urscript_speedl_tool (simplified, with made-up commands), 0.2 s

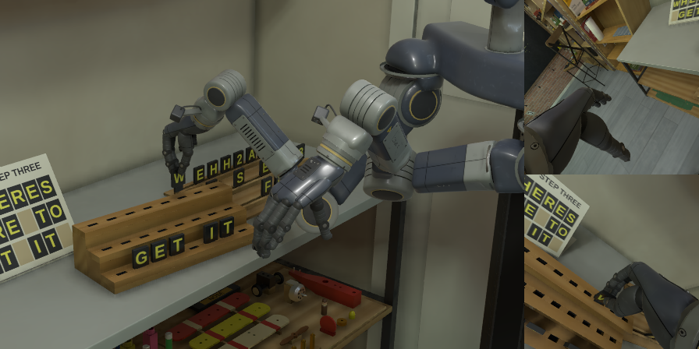R -168 664 1769, -5 100 5, -72 -8 69, 3, tips 15 36 124, 24 54 125, 6 55 125, -10 43 56, -22 42 51. L 61 582 1243, 0 100 0, 91 0 42, 96, tips 15 12 123, 21 -106 124, 4 -106 125, -13 -107 122, -28 -104 102. Base. Camera 843, 1 36 93, 100 -2 0

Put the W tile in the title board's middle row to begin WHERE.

right: speedl(in_tool([0.208, -0.021, -0.001, 0.00, -0.02, 0.09]), a=5)
right: rq_move(255)
right: set_thumb([0.000, 0.000, 0.000])
right: set_index([0.000, 0.000, 0.000])
right: set_middle([0.000, 0.000, 0.000])
right: set_ring([0.000, 0.000, 0.000])
right: set_little([0.000, 0.000, 0.000])
left: speedl(in_tool([0.000, 0.000, 0.000, 0.00, 0.00, 0.00]), a=5)
left: rq_move(0)
left: set_thumb([0.000, 0.000, 0.000])
left: set_index([0.000, 0.000, 0.000])
left: set_middle([0.000, 0.000, 0.000])
left: set_ring([0.000, 0.000, 0.000])
left: set_little([0.000, 0.000, 0.000])
set_base([0.000, 0.000, 0.00])
